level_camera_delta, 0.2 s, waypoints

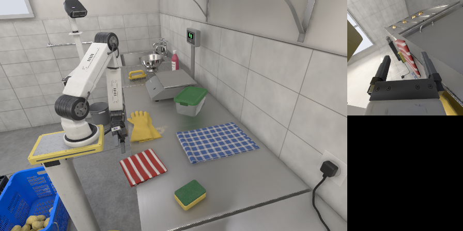R -264 569 681, 24 41 -88, 10 89 44, 68. Camera 1501, -2 52 86, 100 4 0

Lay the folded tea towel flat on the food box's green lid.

R500515485483481497500
